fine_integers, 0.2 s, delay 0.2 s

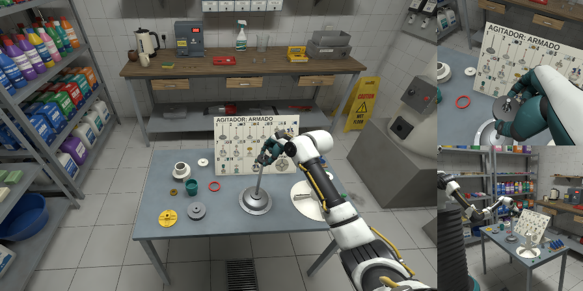R 547 -363 282, 15 43 -89, 96 -27 4, 27, tips 16 15 124, 15 71 125, 6 44 66, -10 42 59, -21 41 53. Base. Head -18 42. Camera 71 -31 845, 71 -23 -67, -31 -95 0
54651,-36326,28237,-22412,-17225,-5756,2716,1610,1549,12434,1467,7117,12515,638,4413,6617,-1022,4210,5867,-2137,4063,5326,0,0,0,-3131,7340

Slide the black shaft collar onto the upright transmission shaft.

54649,-36309,24789,-22543,-17241,-5941,1163,1614,2396,12331,1593,6362,12413,640,4435,6676,-1038,4229,5923,-2082,4056,5326,-17,-10,0,-3122,7340
